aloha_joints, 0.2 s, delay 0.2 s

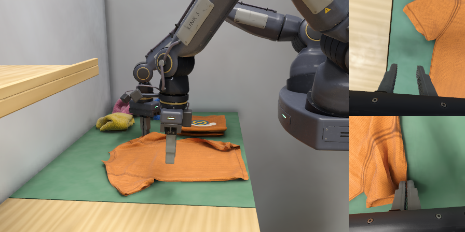R joints -2 75 -8 56 -17 50 -48, 625 -173 801, 0 0 -100, 86 -51 0, 2. L joints 17 43 11 104 -50 36 35, 473 260 882, 7 1 -100, 6 -100 0, 34. Torso joints 586. Base. Camera 355 1081 1192, 13 -96 -25, -99 -12 -2
[0.304, 0.749, 0.191, 1.816, -0.867, 0.634, 0.602, 0.31, -0.040, 1.307, -0.133, 0.980, -0.291, 0.874, -0.842, 0.02, 0.586, 0.000, 0.000, 0.000]

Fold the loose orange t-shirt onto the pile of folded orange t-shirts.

[0.304, 0.749, 0.191, 1.816, -0.867, 0.634, 0.602, 0.31, -0.033, 1.315, -0.129, 0.961, -0.294, 0.885, -0.862, 0.00, 0.586, 0.000, 0.000, 0.000]
